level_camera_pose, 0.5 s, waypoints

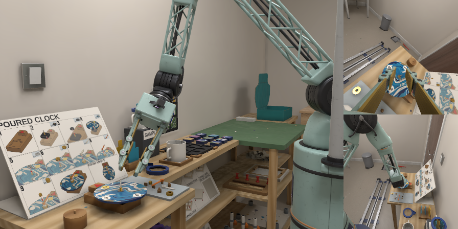R -127 288 948, -33 70 -63, -92 -38 7, 37. Camera 1212, 0 14 99, 100 1 0
R468572487467570437408462507037

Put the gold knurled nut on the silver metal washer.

R474573490481578441431446451037
